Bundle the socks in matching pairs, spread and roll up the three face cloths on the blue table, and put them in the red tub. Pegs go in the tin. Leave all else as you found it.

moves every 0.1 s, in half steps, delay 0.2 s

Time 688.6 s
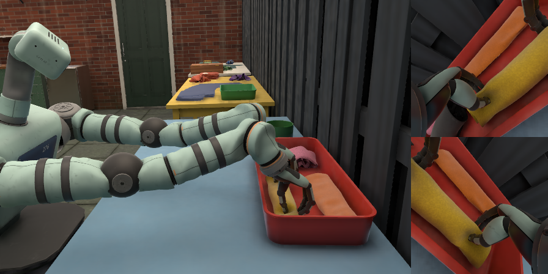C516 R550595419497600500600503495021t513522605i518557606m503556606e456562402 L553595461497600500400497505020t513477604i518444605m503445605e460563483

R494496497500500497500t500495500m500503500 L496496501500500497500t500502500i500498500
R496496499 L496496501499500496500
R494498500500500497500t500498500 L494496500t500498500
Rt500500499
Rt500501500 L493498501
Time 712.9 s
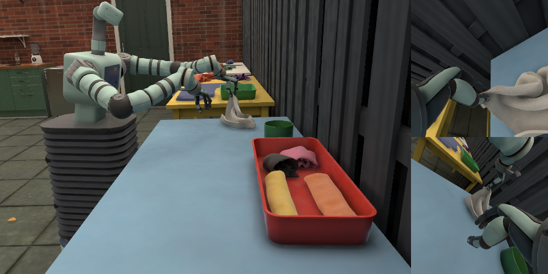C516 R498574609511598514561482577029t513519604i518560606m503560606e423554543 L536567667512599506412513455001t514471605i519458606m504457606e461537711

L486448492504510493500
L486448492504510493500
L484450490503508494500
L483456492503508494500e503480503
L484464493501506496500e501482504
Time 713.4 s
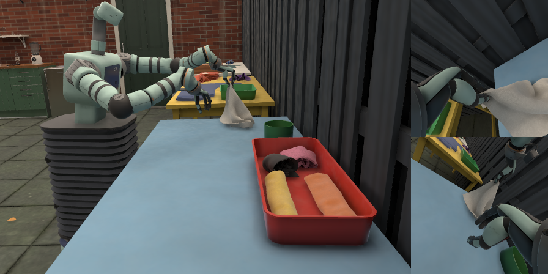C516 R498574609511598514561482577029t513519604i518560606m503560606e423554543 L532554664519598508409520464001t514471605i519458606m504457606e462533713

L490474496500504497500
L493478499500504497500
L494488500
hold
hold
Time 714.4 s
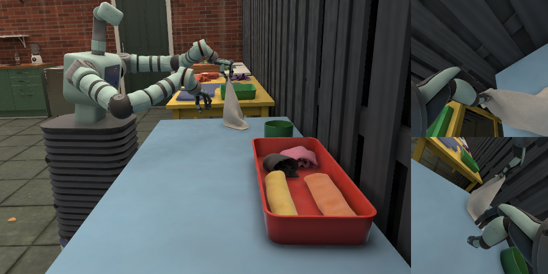C516 R498574609511598514561482577029t513519604i518560606m503560606e423554543 L530546662523597508408524469001t514471605i519458606m504457606e462529715

hold
hold
hold
hold
hold
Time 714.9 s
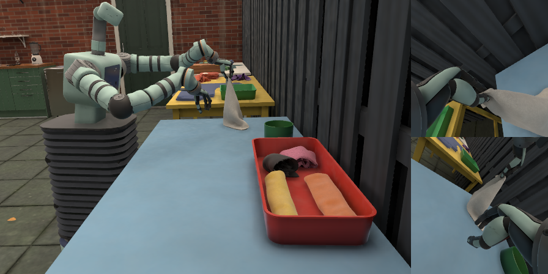C516 R498574609511598514561482577029t513519604i518560606m503560606e423554543 L531546662523597508408524469001t514471605i519458606m504457606e462529714

hold
hold
hold
hold
hold
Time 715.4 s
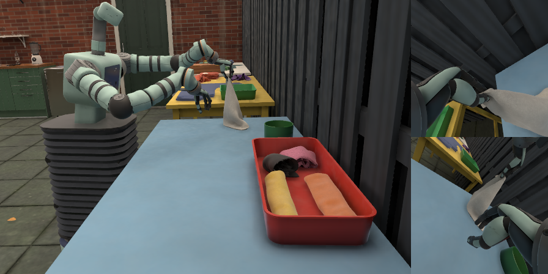C516 R498574609511598514561482577029t513519604i518560606m503560606e423554543 L531546662523597508408524469001t514471605i519458606m504457606e462529714

hold
hold
hold
hold
hold
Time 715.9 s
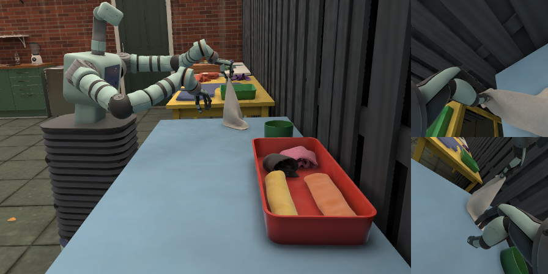C516 R498574609511598514561482577029t513519604i518560606m503560606e423554543 L531546662523597508408524469001t514471605i519458606m504457606e462529714

hold
hold
hold
hold
hold
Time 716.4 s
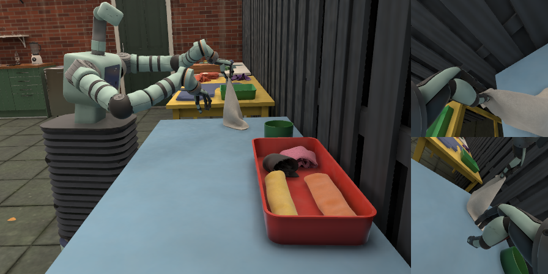C516 R498574609511598514561482577029t513519604i518560606m503560606e423554543 L531546662523597508408524469001t514471605i519458606m504457606e462529714

hold
hold
hold
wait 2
L496488499501502499500
L493478496500506497500
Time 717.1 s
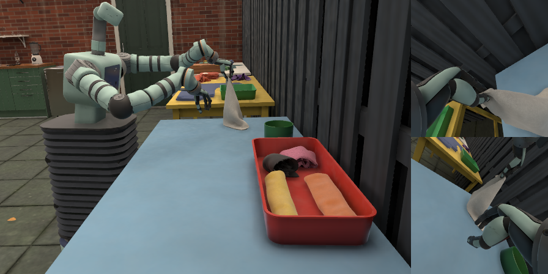C516 R498574609511598514561482577029t513519604i518560606m503560606e423554543 L531546662523597508408524469001t514471605i519458606m504457606e462529714

L491468492500508497500
L491460489501510496500
L489452486501512496500
L487446484501514496500
L487446484501516496500
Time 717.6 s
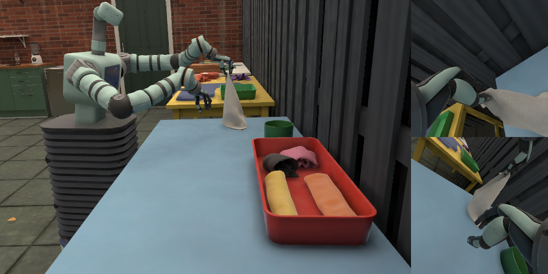C516 R498574609511598514561482577029t513519604i518560606m503560606e423554543 L530539659526596507407527475001t514471605i519458606m504457606e462525714

L487448484500516494500
L489454486500518494500
L489458489501522499500
L486460492501526501500
L482460496500528503500
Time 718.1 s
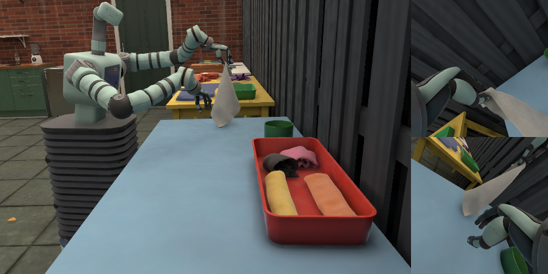C516 R498574609511598514561482577029t513519604i518560606m503560606e423554543 L527527655530595504406531489001t514471605i519458606m504457606e462521714

L476462499499528504500
L475462500500528503500
L473466501500528503500
L469470503501528504500
L469476503500528506500
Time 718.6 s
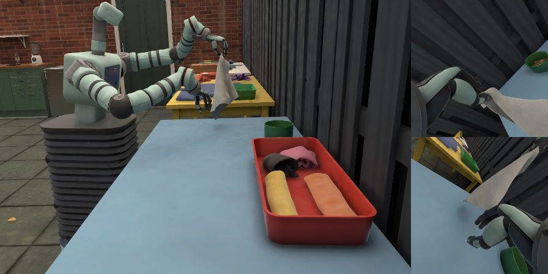C516 R498574609511598514561482577029t513519604i518560606m503560606e423554543 L523517653528596497405528514001t515471605i519458606m504458606e461517718

L469478503500528506500
L470484501501528504500
L470488501501528504500
L469490503501528504500
L467492502503528506500
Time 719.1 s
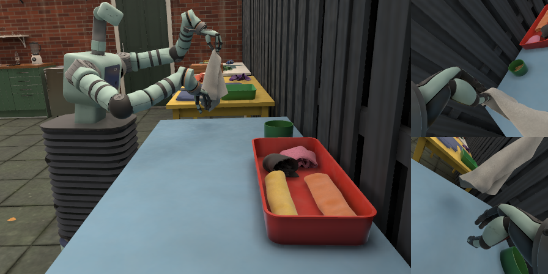C516 R498574609511598514561482577029t513519604i518560606m503560606e423554543 L514511653522597491412524542001t515471605i519458606m504458606e460517724

L465492502504528504500
L463492503503528503500
L463492503501526504500
L463492503503528506500
L462492504504528504500
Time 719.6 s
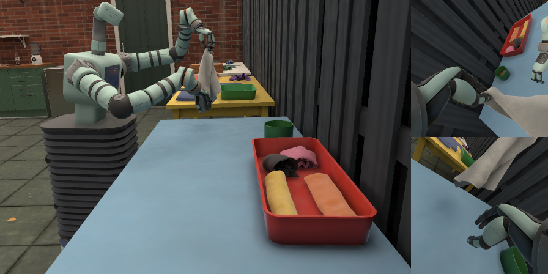C516 R498574609511598514561482577029t513519604i518560606m503560606e423554543 L506510653517598488424520562001t516471605i519458606m504459605e460517727

L462494504504526504500
L465496504503524506500
L470496504501520504500
L477496503501516501500
L483496503501510501500
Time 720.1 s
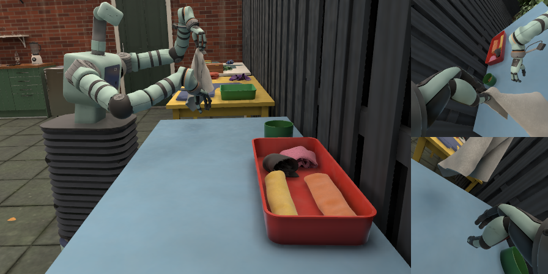C516 R498574609511598514561482577029t513519604i518560606m503560606e423554543 L496509654510599488441516579000t516471605i519458606m504459605e459518730

L490498501
L494498500501502501500
hold
hold
hold
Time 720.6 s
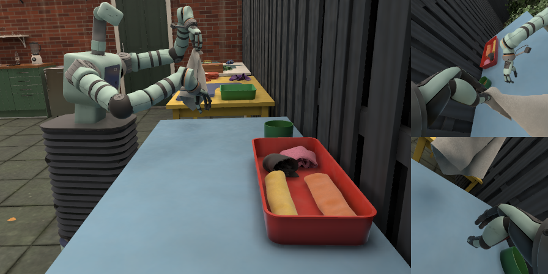C516 R498574609511598514561482577029t513519604i518560606m503560606e423554543 L492509654508599488448514584000t516471605i519458606m504459605e459518730

hold
hold
hold
hold
hold
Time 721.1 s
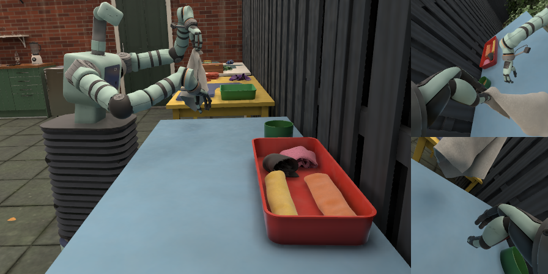C516 R498574609511598514561482577029t513519604i518560606m503560606e423554543 L492509654508599489448514584000t516471605i519458606m504459605e459518730

hold
hold
hold
hold
hold
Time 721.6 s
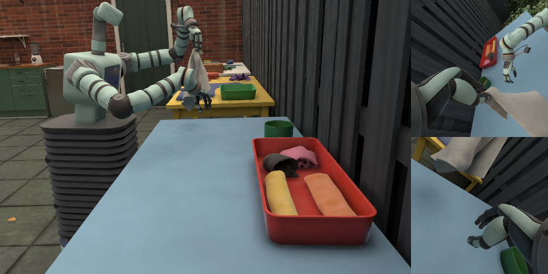C516 R498574609511598514561482577029t513519604i518560606m503560606e423554543 L492509654508599489448514584000t516471605i519458606m504459605e459518730

hold
hold
hold
hold
hold
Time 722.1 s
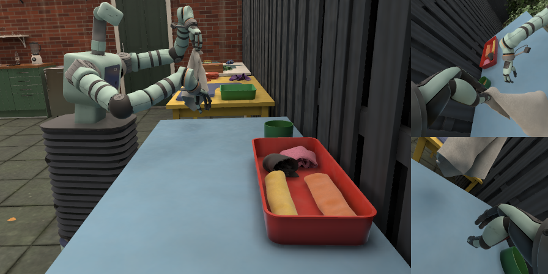C516 R498574609511598514561482577029t513519604i518560606m503560606e423554543 L492509654508599489448514584000t516471605i519458606m504459605e459518730

hold
hold
hold
hold
hold
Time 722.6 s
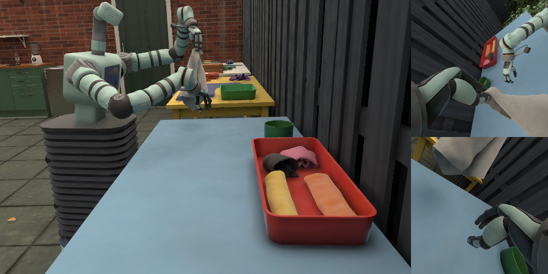C516 R498574609511598514561482577029t513519604i518560606m503560606e423554543 L492509654508599489448514584000t516471605i519458606m504459605e459518730

hold
hold
hold
hold
hold
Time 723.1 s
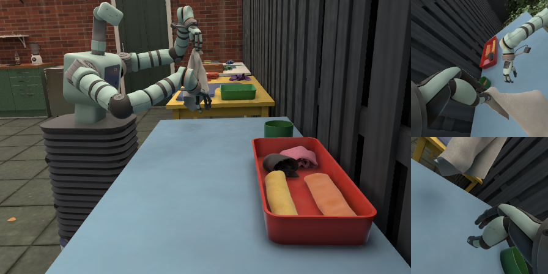C516 R498574609511598514561482577029t513519604i518560606m503560606e423554543 L492509654508599489448514584000t516471605i519458606m504459605e459518730

hold
hold
hold
hold
hold
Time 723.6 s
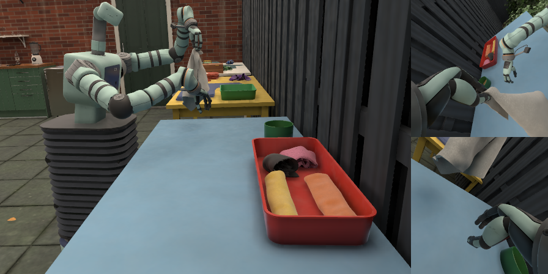C516 R498574609511598514561482577029t513519604i518560606m503560606e423554543 L492509654508599489448514584000t516471605i519458606m504459605e459518730

hold
hold
hold
hold
hold
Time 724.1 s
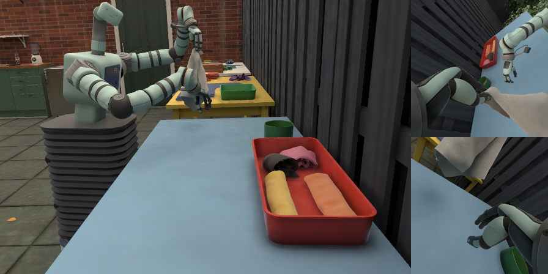C516 R498574609511598514561482577029t513519604i518560606m503560606e423554543 L492509654508599489448514584000t516471605i519458606m504459605e459518730

hold
hold
hold
hold
hold
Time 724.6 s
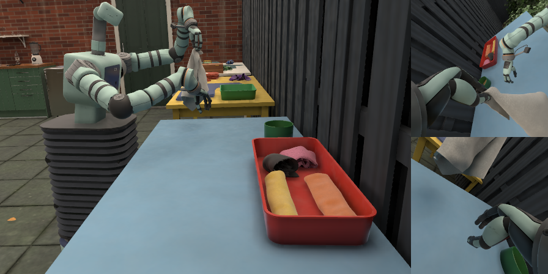C516 R498574609511598514561482577029t513519604i518560606m503560606e423554543 L492509654508599489448514584000t516471605i519458606m504459605e459518730

hold
hold
hold
R497494500503502503500t500498500i500502500m500502500
R496492501507504504500t500492500i500508500m500508500
R496488501513508504500t500487500i500513500m500513500
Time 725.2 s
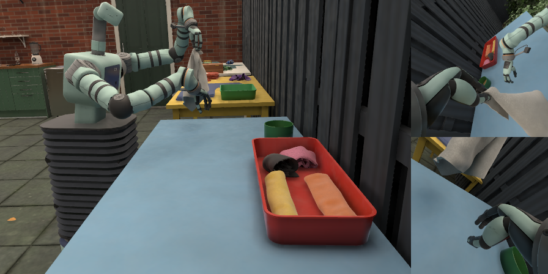C516 R498574609511598514561482577029t513519604i518560606m503560606e423554543 L492509654508599489448514584000t516471605i519458606m504459605e459518730

R496484501516512507500
R493480501521514510500
R492478503524516510500
R492478503525518511500
R492478503525518511500
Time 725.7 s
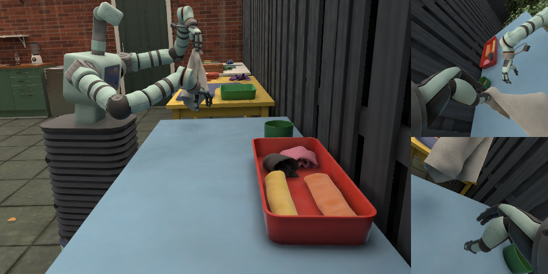C516 R497571609506596526569477569054t513506604i518573606m503573606e421554542 L492509654508599489448514584000t516471605i519458606m504459605e459518730

R492480503525518511500
R492480503525518511500
R492478503525516511500
R492480503527516513500
R492478503527518510500
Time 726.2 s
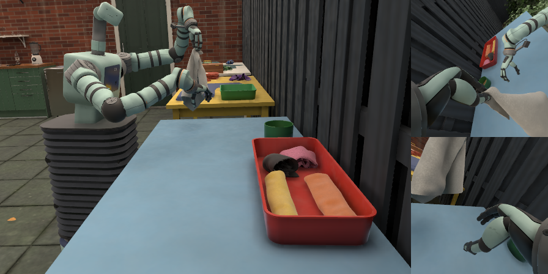C516 R495565611503588548582471549055t513505604i518573606m503573606e417556539 L492509654508599489448514584000t516471605i519458606m504459605e459518730

R492478503525518511500
R492480503525518511500
R492480503525518511500
R490480504525516511500
R490480504525516511500
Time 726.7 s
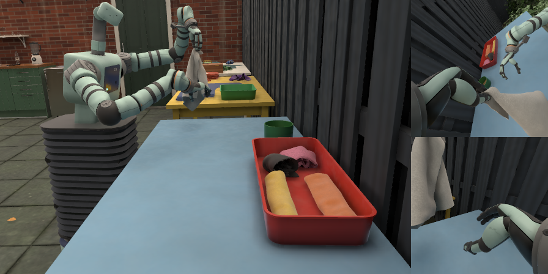C516 R493560612503574568592471527055t513505604i518573606m503573606e412559537 L492509654508599489448514584000t516471605i519458606m504459605e459518730

R490478504525518511500
R490480504525518511500
R490482504524514510500
R493486504518512507500
R494488503513510504500
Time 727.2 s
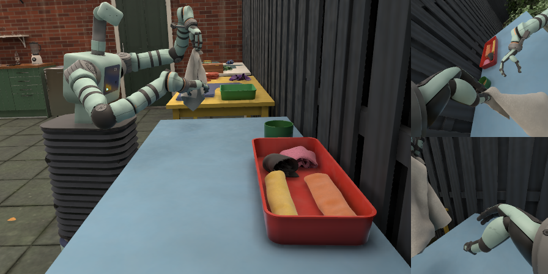C516 R491554613509556583597478505055t513505604i518573606m503573606e408561535 L492509654508599489448514584000t516471605i519458606m504459605e459518730

R494492503510506504500
hold
hold
hold
hold
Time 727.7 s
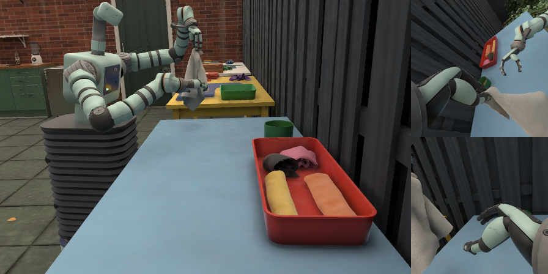C516 R490552614512546588598483495055t513505604i518573606m503573606e406564535 L492509654508599489448514584000t516471605i519458606m504459605e459518730

hold
hold
L497496503501502499500
R499496501500498500500 L496496501503506497500
R500496500 L497496500503510494500
R500498497501496501500 L496498499503512494500
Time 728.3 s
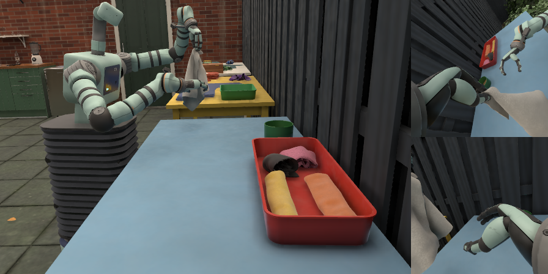C516 R490552614512546588598483495055t513505604i518573606m503573606e406564535 L492509654508599489449513585000t516471605i519458606m504459605e459517730

R500498497500494503500 L496498499506516494500
R501498499500494503500 L496498499508518491500
R500498500501492501500 L493498499507520490500
R500498500501492501500 L493496499507520490500
R501498499501494501500 L493498499508520491500
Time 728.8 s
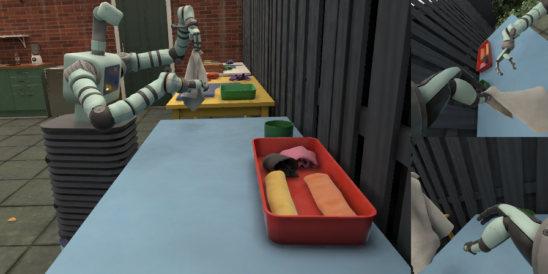C516 R491552613506546589599485501055t513505604i518573606m503573606e407562535 L492509654514599493465512593000t516471605i519458606m504459605e460518728

R501498499501494501500 L493498499508520491500
R501498499499492501500 L493498499508520491500
R501498499499492501500 L493498499507520490500
R500498497501492501500 L492498500507518490500
R499498499501494501500 L490498499508518491500
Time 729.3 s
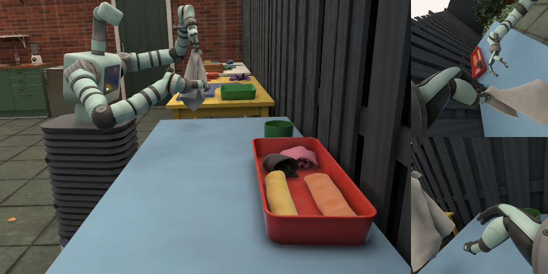C516 R492552612500545589599486507055t513505604i518573606m503573606e409562536 L491509653521598497482507598000t517471605i519458606m504459605e460518726

R500498500500494503500 L492498497507520493500
R501498499500492503500 L492498497507520493500
R503498500501492501500 L492498500508520491500
R503498500501494501500 L492498500507520490500
R501496499500494503500 L493498499507520490500e503508486
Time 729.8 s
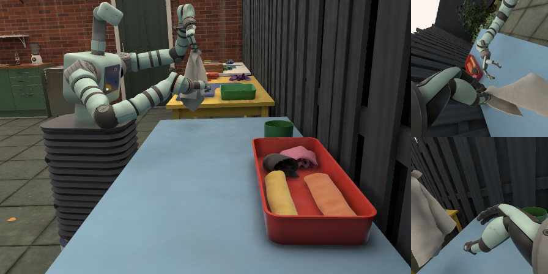C516 R492553611492544589598488514055t513505604i518573606m503573606e410562537 L489510652529596499501500600000t517471605i519458606m504459605e460517724

R501496499500494503500 L492498497507520490500
R500498500500492500500 L490498499506520491500
R500498500500492500500 L489498500501520493500
R501498501500492503500 L492500500501520493500
R503498500500492503500 L492500500503522492500
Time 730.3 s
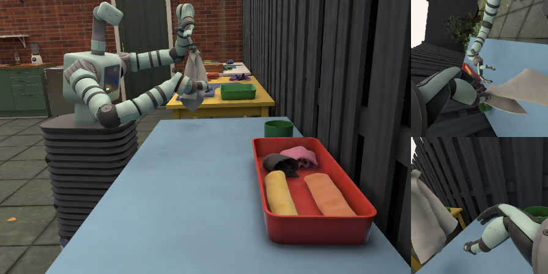C516 R493553611486544589597490521055t513505604i518573606m503573606e413562539 L488510652537593498520494598000t517471605i519458606m504460605e461518722

R503498500501492501500 L489500500501522490500
R503498500501492501500 L487498499500522492500
R501498499499494501500 L487498499501522493500
R501498499499494501500 L487500499503520492500t498477491
R503498500501492501500 L487500499503520492500
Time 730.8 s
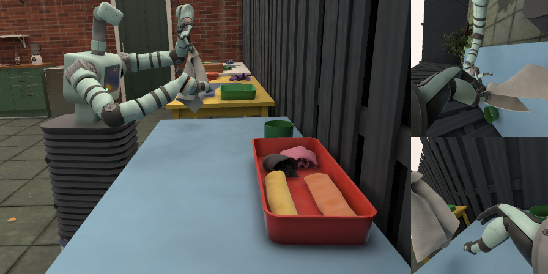C516 R494553611478542588596492528055t513505604i518573606m503573606e416561541 L486510651543590491539491591000t518471605i519458606m504460605e461520721

R501498501501492501500 L487498499501522493500e501514487
R501498501500492503500 L489498500501522493500
R500500500500492503500 L487500499501522493500
R500500500500492500500 L487500499501520490500
R501498501500492500500 L487498499501520490500
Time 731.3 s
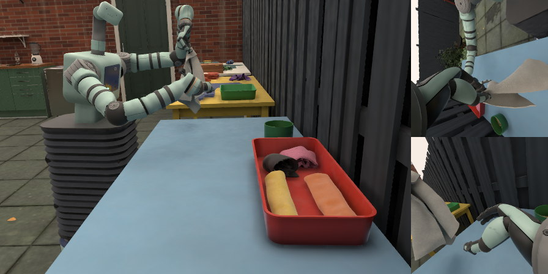C516 R495554610470541586593494535055t513505604i518573606m503573606e419560543 L483511650547586483556485581000t518470605i519457606m504460605e461522719

R501498501500492503500 L487498499501522493500
R500498500500494503500 L487498499501522493500
R500498500500492503500 L490498499500522494500
R499498501499490501500 L489496497500522497500i497517492
R499498501499490501500 L490496499500522497500
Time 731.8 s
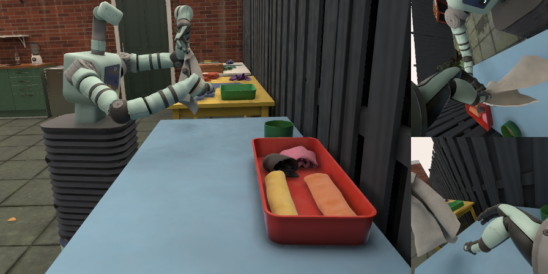C516 R495554610463541584591495542055t513505604i518573606m503573606e422559545 L481511649550583474570479568000t519470605i519457606m504460605e462523718

R500498500500490503500 L489498500500522497500
R500498500500490503500 L487498499500522497500
R497498500500490503500 L489498497499524499500m500505497
R497500500500490503500 L489496497499524499500t497478491
R499500501499490501500 L489496497500522497500
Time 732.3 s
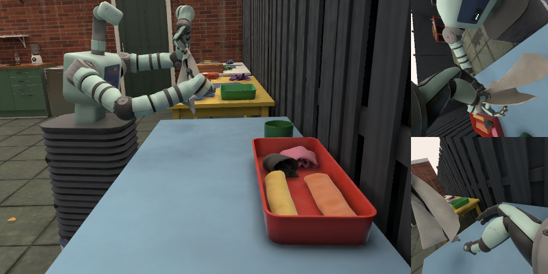C516 R496554609454540580586497551055t513505604i518573606m503573606e426557548 L478511647545582463583478552000t518470605i518456606m504460605e462523716

R499498501499488501500 L489498497500522497500
R499498499500490503500e520496523 L489498497500522500500
R499498499500492503500 L490496499500520500500e500492497
R497500500499492501500 L492496500500516497500e500492500
R496498501500494500500e511500520 L493496499500512497500
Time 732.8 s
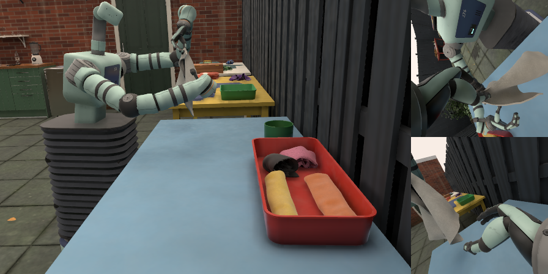C516 R496555609445538575581499559055t513505604i518573606m503573606e429555552 L475511646537581454592477533000t519469605i518456606m504461605e462522715

R496496501500496500500e510506521 L494498500499508499500e499496501
L496498501
hold
hold
hold
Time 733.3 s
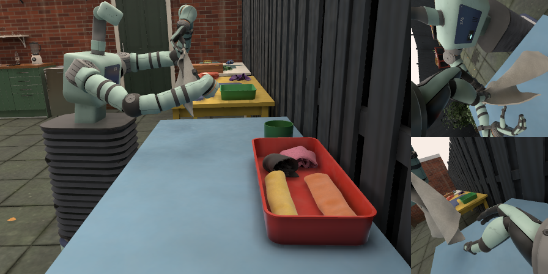C516 R495555608442538572578500562055t513505604i518573606m503573606e431555555 L474511645534580451594476525000t519469605i518456606m504461605e462521715

hold
hold
hold
hold
hold
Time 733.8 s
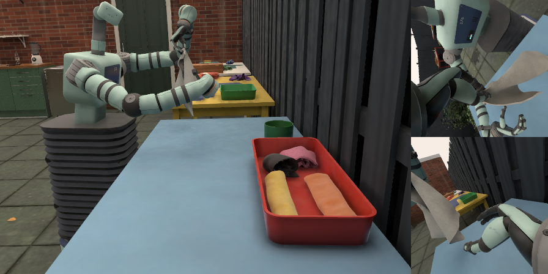C516 R495555608442538572578500562055t513505604i518573606m503573606e431555555 L474511645534580451594476525000t519469605i518456606m504461605e462521715

hold
hold
hold
hold
hold
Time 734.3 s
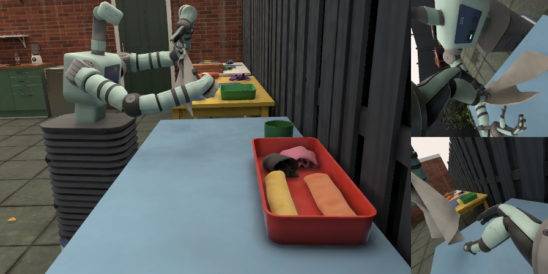C516 R495555608442538572578500562055t513505604i518573606m503573606e431555555 L474511645534580451594476525000t519469605i518456606m504461605e462521715

hold
hold
hold
hold
hold
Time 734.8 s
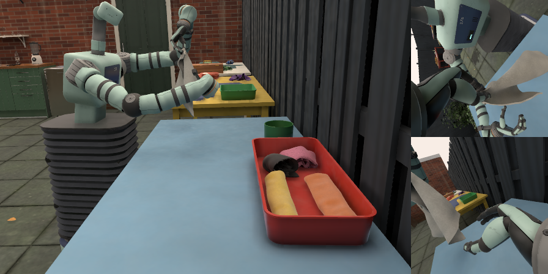C516 R495555608442538572578500562055t513505604i518573606m503573606e431555555 L474511645534580451594476525000t519469605i518456606m504461605e462521715

hold
hold
hold
hold
hold
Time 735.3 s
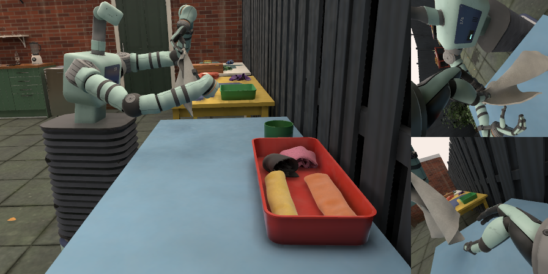C516 R495555608442538572578500562055t513505604i518573606m503573606e431555555 L474511645534580451594476525000t519469605i518456606m504461605e462521715

hold
R496496499500500497500 L497496500501496501500
R496496493499500496500 L500498500503492503500
R493496487497498492500 L500498500501486504500
R491494483497498489500 L500498500501480504500
R490492479497496486500 L501498499503474506500
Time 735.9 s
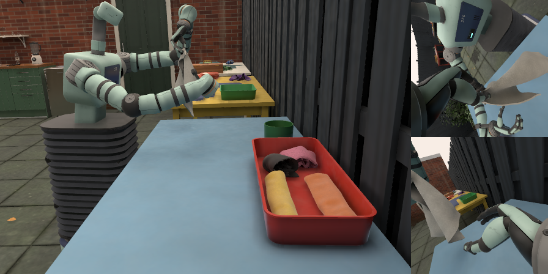C516 R495555607443540572578498563055t513505604i518573606m503573606e431555555 L475511645535581453593477529000t519469605i518456606m504461605e462520715

R490492476496496484500 L503498497503468508500
R490492476494496483500 L503498497503468508500
R487494476496496482500 L503498497503468508500
R487494476496496482500 L504500496503468508500
R489492480494496483500 L504500496503468508500
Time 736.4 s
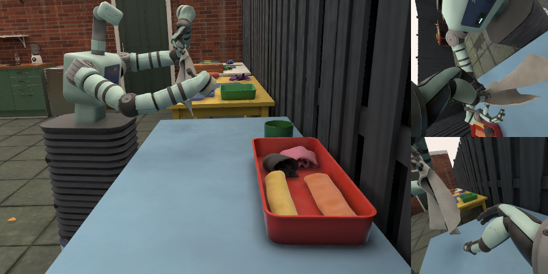C516 R493554601447551568575489565055t513505604i518573606m503573606e429555552 L476512645540585466583482553000t518470605i518456606m504460605e462520717

R489494480494496483500 L503498497503466508500
R489494480497496483500 L501498499503466508500
R489494483497496483500 L503496497501468510500e500498497
R487496484496498484500 L503498497499470510500
R487496484497500486500 L504498499497470511500
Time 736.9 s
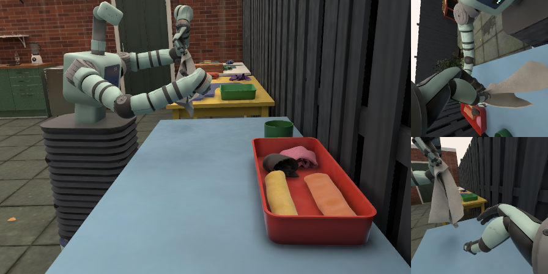C516 R491554594455561565570480568055t513505604i518573606m503573606e426555548 L478513644541590482563486576000t518470605i518456606m504460605e461518718

R487496484499500487500 L504498499497468511500
R489496486497498486500 L503498497496468513500
R489496486497498486500 L503498497496470513500
R487496487499500487500 L506498497494470511500
R489496486499500487500 L504496496494468511500
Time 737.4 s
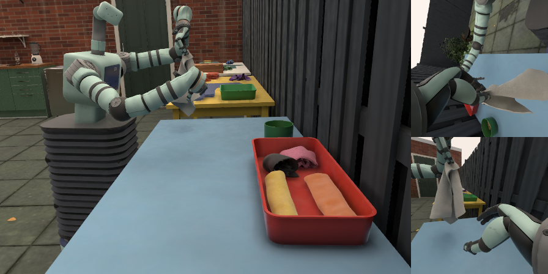C516 R489554589463569562566472570055t513505604i518573606m503573606e423556545 L479513643534594491539495592000t517470605i518456606m504460605e461517719

R489496486499500484500 L503498497496468513500
R489494489499500484500 L503498497496470513500
R487496490499498487500 L503496497496470513500
R487496490499498487500 L501498496496468513500
R489496492497500486500 L501498496494468511500
